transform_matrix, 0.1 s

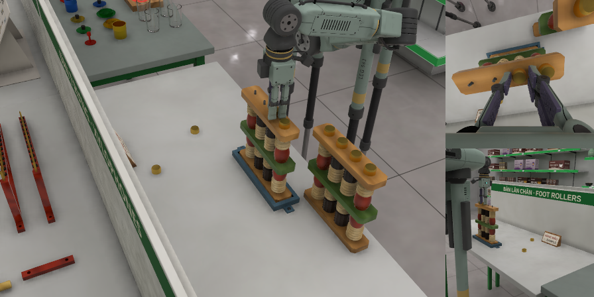R 672 106 266, 0 0 -100, 67 74 0, 32. Base. Camera 1620 596 1021, -63 -43 -64, -57 82 0
matrix: -0.741 0.671 0.002 0.672 0.671 0.741 0.001 0.106 0.000 0.002 -1.000 0.266; gripper: 0.032
base: 0.000 0.000 0.000

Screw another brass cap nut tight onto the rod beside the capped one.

matrix: -0.970 0.245 0.001 0.671 0.245 0.970 0.002 0.106 0.000 0.002 -1.000 0.266
